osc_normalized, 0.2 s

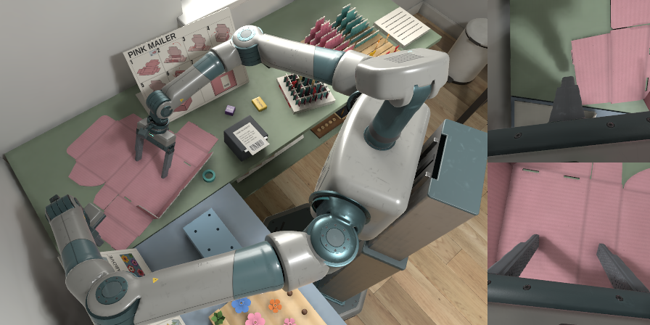R 680 83 19, 7 42 -90, 99 -17 0, 109. L 681 392 43, 0 -1 -100, -17 -99 1, 0. Base. Camera 162 520 1185, 17 -44 -88, -91 -41 3

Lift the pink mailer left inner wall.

[0.000, 0.000, 0.000, 0.000, 0.000, 0.000, -0.71, 0.000, 0.004, -0.083, 0.000, 0.000, 0.000, 1.00, 0.000, 0.000, 0.000]
